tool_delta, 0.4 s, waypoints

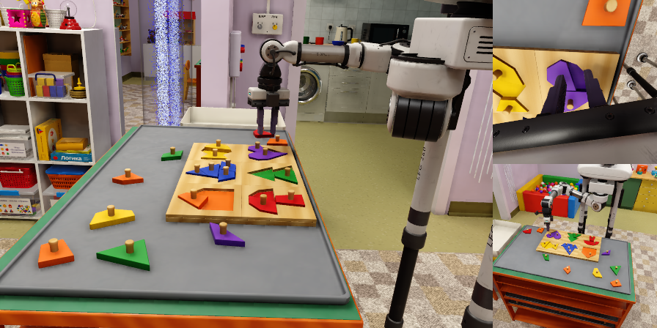R 72 308 1154, 0 100 0, 96 0 28, 28. Base. Camera 388, 1 34 94, 100 -4 0

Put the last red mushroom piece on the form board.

R587530500499501435500 B500500500
